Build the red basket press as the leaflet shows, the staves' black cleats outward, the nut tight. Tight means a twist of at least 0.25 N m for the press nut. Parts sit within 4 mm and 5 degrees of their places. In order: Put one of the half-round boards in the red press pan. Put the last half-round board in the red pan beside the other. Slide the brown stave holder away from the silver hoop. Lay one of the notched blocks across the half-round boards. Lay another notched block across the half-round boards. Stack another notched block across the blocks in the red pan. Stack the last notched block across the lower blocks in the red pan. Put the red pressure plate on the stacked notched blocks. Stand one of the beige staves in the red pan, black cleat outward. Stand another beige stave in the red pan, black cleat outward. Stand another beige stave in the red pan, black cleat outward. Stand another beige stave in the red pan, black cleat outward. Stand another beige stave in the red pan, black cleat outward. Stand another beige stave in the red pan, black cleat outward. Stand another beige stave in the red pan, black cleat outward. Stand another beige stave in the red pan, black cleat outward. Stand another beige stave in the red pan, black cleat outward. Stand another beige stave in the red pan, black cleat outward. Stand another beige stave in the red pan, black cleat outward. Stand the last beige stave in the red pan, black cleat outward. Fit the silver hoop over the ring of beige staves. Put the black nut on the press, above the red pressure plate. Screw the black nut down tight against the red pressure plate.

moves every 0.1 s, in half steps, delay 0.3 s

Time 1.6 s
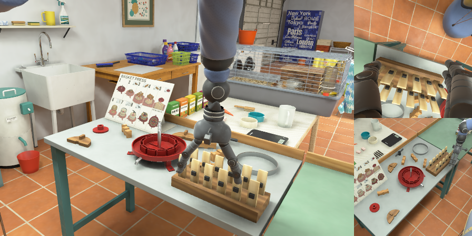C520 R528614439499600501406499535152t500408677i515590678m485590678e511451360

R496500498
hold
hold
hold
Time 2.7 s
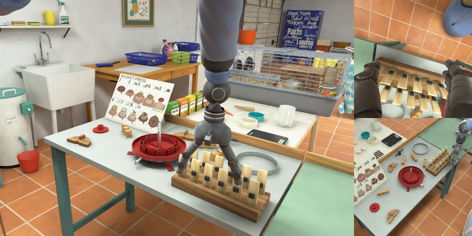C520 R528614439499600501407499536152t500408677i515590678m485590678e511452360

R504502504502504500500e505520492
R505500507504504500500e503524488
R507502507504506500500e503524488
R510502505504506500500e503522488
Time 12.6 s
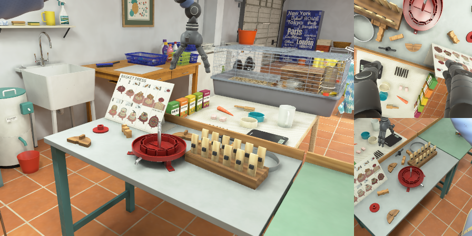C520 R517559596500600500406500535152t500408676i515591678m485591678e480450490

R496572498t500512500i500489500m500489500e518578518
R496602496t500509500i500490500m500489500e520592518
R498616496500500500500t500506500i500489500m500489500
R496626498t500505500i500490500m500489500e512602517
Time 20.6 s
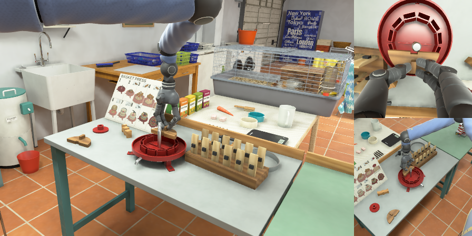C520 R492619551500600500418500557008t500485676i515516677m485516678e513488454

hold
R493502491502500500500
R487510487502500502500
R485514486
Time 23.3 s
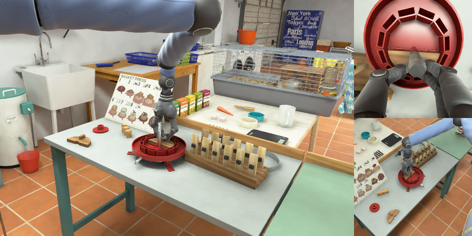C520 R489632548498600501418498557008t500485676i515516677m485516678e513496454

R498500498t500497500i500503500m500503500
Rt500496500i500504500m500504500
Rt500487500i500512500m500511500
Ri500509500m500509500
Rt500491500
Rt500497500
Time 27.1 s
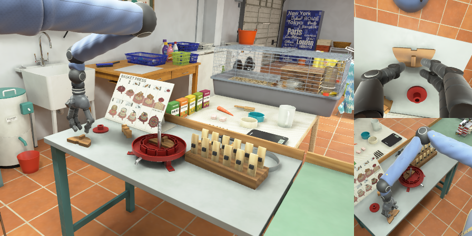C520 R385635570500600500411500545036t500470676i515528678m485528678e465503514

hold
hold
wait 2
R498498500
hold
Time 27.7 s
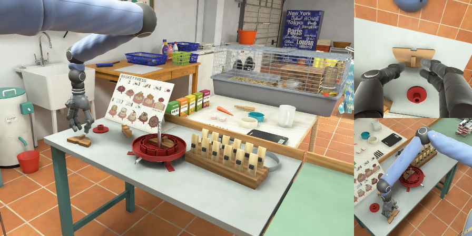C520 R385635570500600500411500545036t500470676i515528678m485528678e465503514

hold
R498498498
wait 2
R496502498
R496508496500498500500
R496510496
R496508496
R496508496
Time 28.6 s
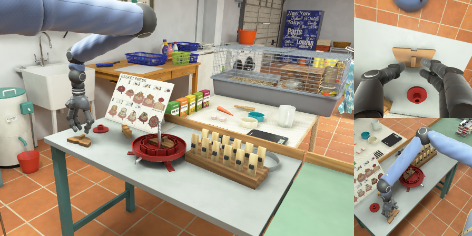C520 R384636570500600500411500545036t500470676i515528678m485528678e465504514

R496510498
R496516498
R496520498
R498520500
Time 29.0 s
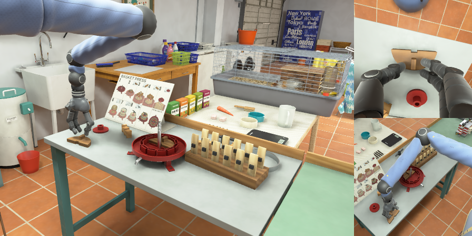C520 R384638569500600500410500544036t500470676i515528678m485528678e465505514

R498516500
hold
hold
hold
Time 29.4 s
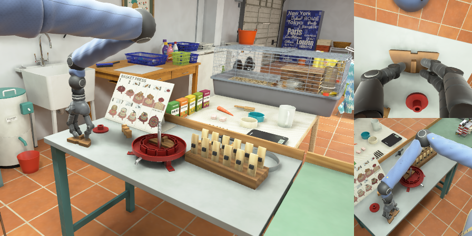C520 R384642569500600500410500544036t500470676i515528678m485528678e465508514

Rt500505500i500496500m500495500
hold
hold
Rt500505500i500496500m500495500
Rt500504500m500496500
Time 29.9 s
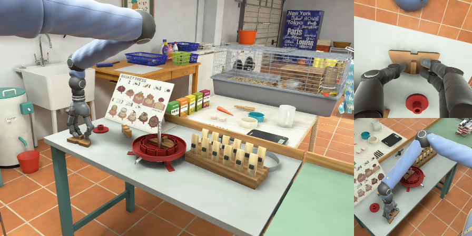C520 R384643569500600500410500544035t500471676i515528678m485528678e465509514

Rt500504500i500496500m500496500
Rt500504500i500496500m500495500
Rt500504500
Rt500504500i500496500m500496500
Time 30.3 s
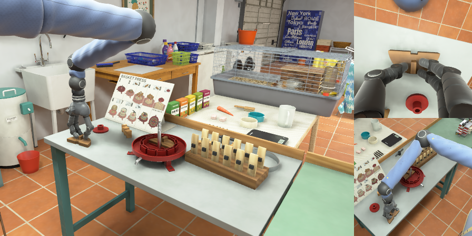C520 R384643569500600500410500544023t500477676i515523678m485522678e465509514

Rt500504500i500496500m500495500
Rt500504500m500495500
Rt500499500i500496501m500501500
Rt500504499i500498500m500497499
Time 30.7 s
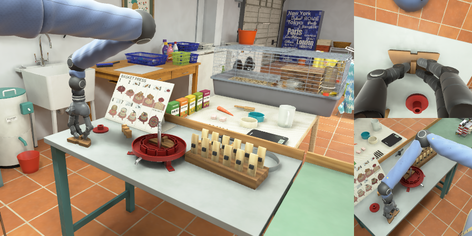C520 R384643569500600500410500544014t500482676i515519678m485517678e465509514

Rt500511495i500493497m500492496
Rt500518492i500489495m500486495
Rt500519491i500487494m500485494
Rm500485494
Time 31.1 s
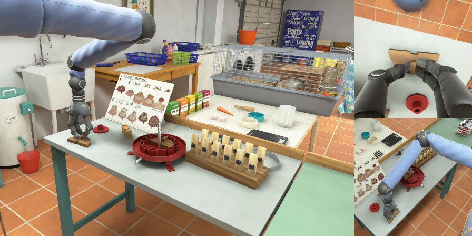C520 R384643569500600500410500544012t500482677i515516679m485516678e465509514

R498494498
R504486496500492498500i500487495
R515474492500482498500e513474493
R534464482500466500500e528458483
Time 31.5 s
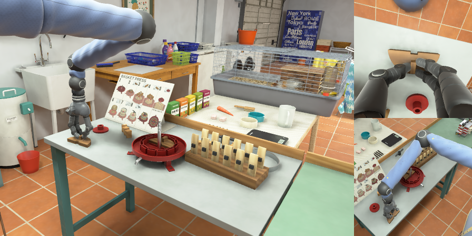C520 R384643569499600500410499544009t500484676i515516677m485515678e465509514

R558456470498446502500
R574454464498430502500
R585456461500420500500e560440448
R587458459500416500500e554438448
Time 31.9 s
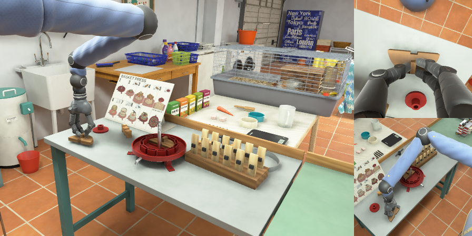C520 R388639567500600501405500532008t500484676i515516677m485515678e468504512

R587458457498414500500e557440442
R587456457498412500500e555444438
R587456459498414500500e553446433
R587458459498416500500e550448431
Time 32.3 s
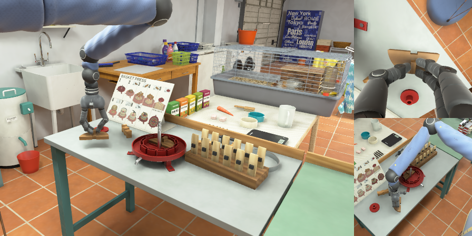C520 R406630560500600501403500476008t500484676i515516677m485515678e480491501

R589456457498414500500e546448431
R587458457498414498500e542452432
R587458459498414498500e538454432
R585458461498418500500e536454427
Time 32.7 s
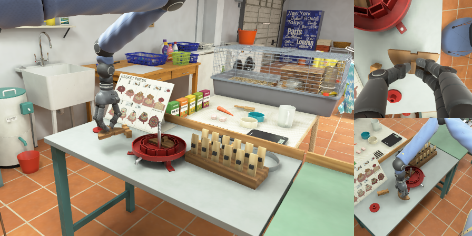C520 R425622551499600500436500423008t500484676i515516677m485515678e492478487

R583458461500418500500e534458425
R583458459500416500500e532462423
R585460459498416498500e528464427
R583462461498418498500e530480423
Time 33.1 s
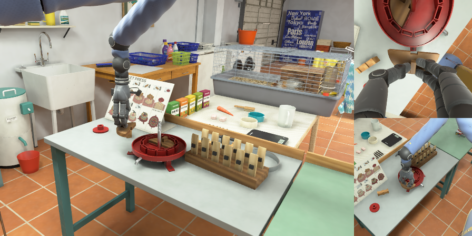C520 R444614542500600500492500400008t500484676i515516677m485515678e501468471

R579468462500422500500e542516412
R570486465500430500500e545552416
R553520472498448498500e538578444
R534550484498466498500e530590467
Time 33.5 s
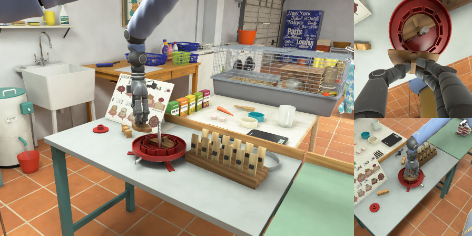C520 R463606534500600500551500414008t500484676i515516677m485515678e508460454

R513564493498482500500e519592488
R500558498e513580493
R496538496
R496514498502500498500
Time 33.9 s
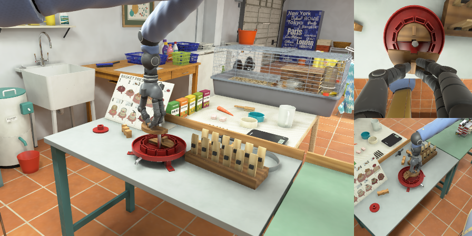C520 R475609529500600500580500441008t500484676i515516677m485515678e516474441

R498500500
hold
hold
hold
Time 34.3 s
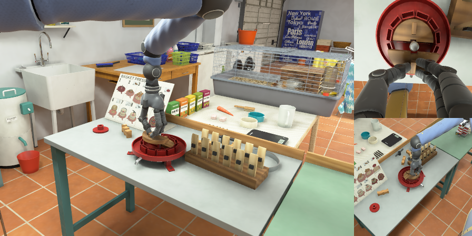C520 R476618528500600500582500443008t500484676i515516677m485515678e517484440

hold
R496496498
Rt500517493i500486494
hold
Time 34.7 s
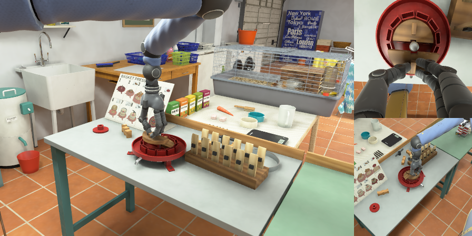C520 R476619528500600500582500443008t500484676i515516677m485515678e517484440

hold
R501504506
R505512513500498500500
R506516515
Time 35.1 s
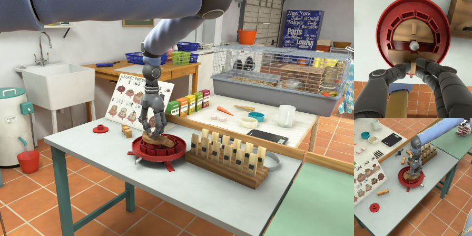C520 R476619528500600500582500443008t500484676i515516677m485515678e518484440

R505516511500496500500
R501516506
R498516502
R498516500
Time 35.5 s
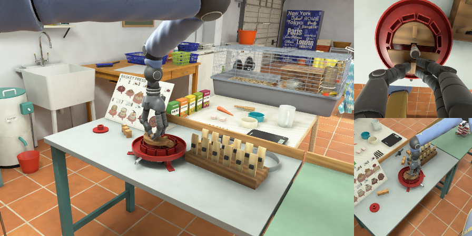C520 R477622531500600500583500444008t500484676i515516677m485515678e517486443

R498516500
R496510498
hold
hold
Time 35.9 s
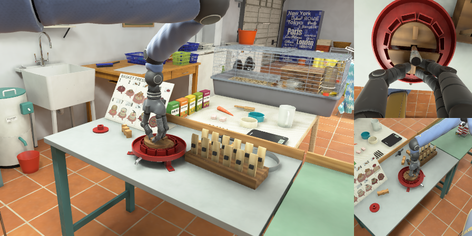C520 R478626532500600500583500445008t500484676i515516677m485515678e517488444

R498496500
R498496500
hold
R498504500
R498518500
R498524498
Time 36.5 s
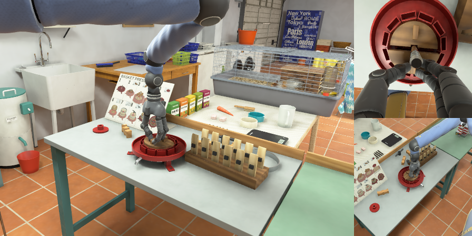C520 R478627532500600500583500445008t500484676i515516677m485515678e516489445

R496520498
R496510498
hold
R498498500
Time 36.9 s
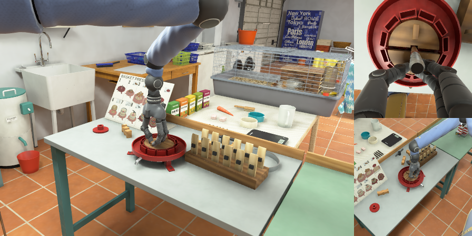C520 R478631532500600500583500445008t500484676i515516677m485515678e516491446

hold
hold
R498498498t500509496i500493497m500493497
Rt500501500i500499500m500499500
Rt500498500i500501500m500501500
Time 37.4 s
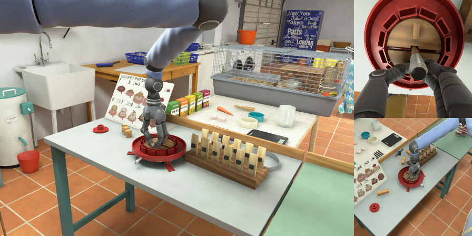C520 R478633532500600500583500445009t500484676i515516677m485515678e516492446

Rt500497500i500503500m500503500
Rt500497500i500504500m500504500
Rt500492500i500509500m500509500
Rt500489500i500510500m500511500
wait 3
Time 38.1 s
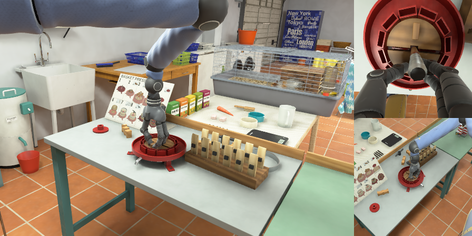C520 R478633532500600500583500445018t500480676i515520678m485520678e516492446

hold
hold
R498490500t500491500i500509500m500509500
R498478498t500483500i500517500m500517500
R500452498500502498500t500475500i500525500m500525500
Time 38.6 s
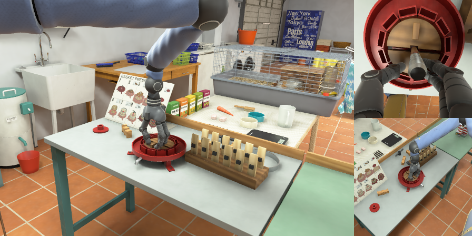C520 R478633532500600500583500445036t500470676i515528678m485528678e516492446

R504426496500506500500t500473500i500528500m500527500e504464480
R515404494500512500500t500474500i500526500m500526500
R529392491498518500500t500483500
R552404486498530500500
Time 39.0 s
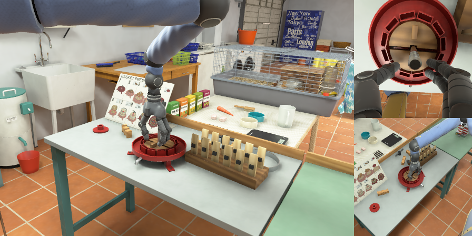C520 R478626532501600501583500444073t500451677i515547678m485547678e517490444

R572426482498542500500
R597458474498556500500e512492445
R612482470498564500500
R620496469500568500500
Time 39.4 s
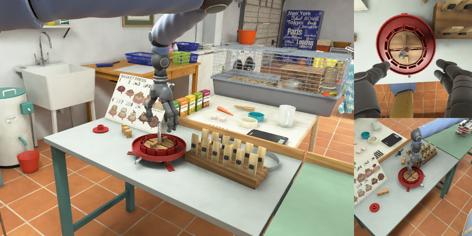C520 R487606529501600501572500430115t500431677i515568678m485568678e519481435

R618504467500570498500
R620506465500570498500e508520461
R618506469500568498500e505514474
R618506471500568498500e504516480
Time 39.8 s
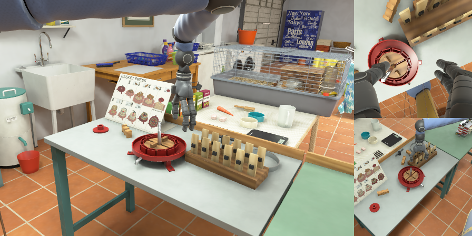C520 R511603524499600500532500405115t500430677i515568678m485568678e521481423

R618508469498570498500e503520486
R618508469500568498500e500514496
R610510470500562496500
R591512476500552496500
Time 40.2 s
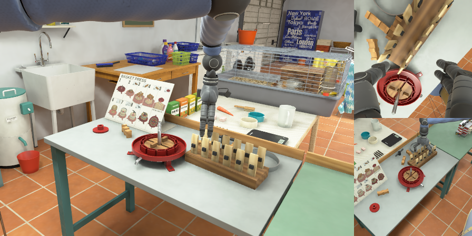C520 R537605517499600500481500402115t500430677i515568678m485568678e523485415

R562514483500538498500
R531516491498520498500
R511508495498508498500
R500502500
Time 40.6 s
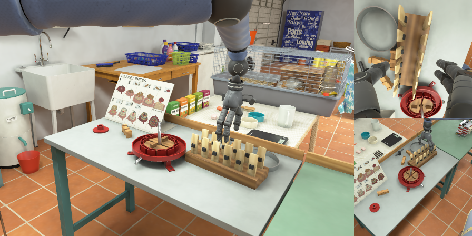C520 R559609512499600500442500418115t500430677i515568678m485568678e523488414

hold
hold
hold
hold
